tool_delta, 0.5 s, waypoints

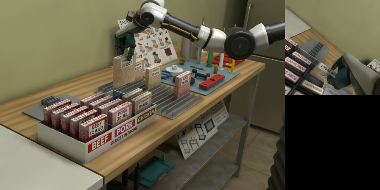R -42 387 1277, 3 100 -2, -81 3 58, 9, tips 15 29 124, 16 61 125, 6 45 62, -10 42 56, -22 42 50. Base. Camera 638, 2 39 92, 100 -6 0

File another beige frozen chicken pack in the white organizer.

R500504585503500498491t501514496i502488496m500500500r500500500l500500500 B500500500
